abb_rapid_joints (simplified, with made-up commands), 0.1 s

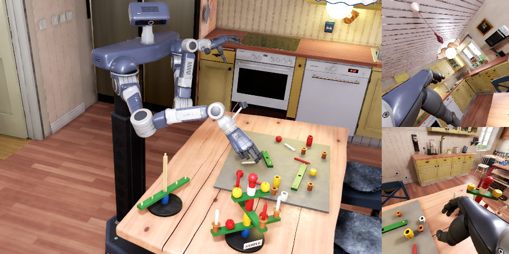R joints 27 79 -68 61 49 -60 74, 738 -152 233, 27 47 -84, 86 -50 0, 44, tips 15 18 124, 24 76 126, 6 77 125, -10 40 66, -22 39 60. L joints -49 66 9 131 -104 -81 -14, 339 299 479, 38 66 -64, -33 -55 -77, 96, tips 15 12 123, 21 -106 124, 4 -106 125, -13 -107 122, -28 -104 102. Torso joints 697. Base. Camera 1318 -1421 1063, -51 72 -46, 80 59 4
T_ROB_R: MoveAbsJ [27.3,79.4,-68.2,61.3,49.3,-60.0,74.2], v10, fine, tool0;
T_ROB_R: g_MoveTo 43.6;
T_ROB_R: Set_thumb [14.9,17.5,124.2];
T_ROB_R: Set_index [24.1,75.8,125.6];
T_ROB_R: Set_middle [6.0,76.6,124.9];
T_ROB_R: Set_ring [-10.2,40.2,66.0];
T_ROB_R: Set_little [-21.7,39.0,59.6];
T_ROB_L: MoveAbsJ [-49.3,65.8,8.8,130.8,-103.7,-81.1,-13.8], v10, fine, tool0;
T_ROB_L: g_MoveTo 96.0;
T_ROB_L: Set_thumb [15.1,12.0,123.1];
T_ROB_L: Set_index [21.1,-105.7,124.2];
T_ROB_L: Set_middle [4.0,-106.2,125.3];
T_ROB_L: Set_ring [-12.5,-106.9,121.5];
T_ROB_L: Set_little [-28.1,-104.4,102.2];
Set_torso [696.9];
Set_base [0.0,0.0,0.0];

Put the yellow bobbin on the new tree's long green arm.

T_ROB_R: MoveAbsJ [27.4,79.4,-68.2,61.8,49.1,-60.2,74.4], v400, fine, tool0;
T_ROB_R: Set_thumb [14.9,17.4,124.2];
T_ROB_R: Set_ring [-10.3,40.1,65.4];
T_ROB_R: Set_little [-21.7,39.6,58.9];
T_ROB_L: MoveAbsJ [-49.4,65.9,8.6,131.0,-103.9,-81.1,-14.1], v150, fine, tool0;
Set_base [12.9,-13.0,5.8];
